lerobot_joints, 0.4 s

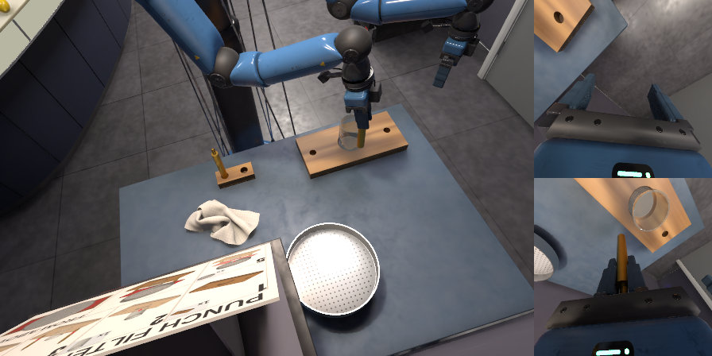R joints -39 19 93 -1 -99 7, 475 105 222, 18 12 -98, -54 84 1, 19. L joints 30 16 89 0 -105 -12, 470 442 172, 0 0 -100, -31 95 0, 94. Torso joints 845. Base. Camera 840 -360 886, -49 21 -84, 58 80 -13
{"right_j1.pos": -39.5, "right_j2.pos": 18.7, "right_j3.pos": 93.1, "right_j4.pos": -1.0, "right_j5.pos": -99.2, "right_j6.pos": 6.8, "right_grip.pos": 21, "left_j1.pos": 30.1, "left_j2.pos": 15.6, "left_j3.pos": 89.2, "left_j4.pos": 0.1, "left_j5.pos": -104.7, "left_j6.pos": -12.0, "left_grip.pos": 100, "t1.pos": 845.0, "forward.pos": 0.0, "left.pos": 0.0, "turn_left.pos": 0.0}

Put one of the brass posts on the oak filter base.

{"right_j1.pos": -47.6, "right_j2.pos": 30.6, "right_j3.pos": 67.9, "right_j4.pos": -0.2, "right_j5.pos": -87.2, "right_j6.pos": 2.0, "right_grip.pos": 9, "left_j1.pos": 30.2, "left_j2.pos": 15.6, "left_j3.pos": 89.3, "left_j4.pos": 0.1, "left_j5.pos": -104.7, "left_j6.pos": -12.1, "left_grip.pos": 100, "t1.pos": 845.0, "forward.pos": 0.1, "left.pos": 0.0, "turn_left.pos": 0.0}
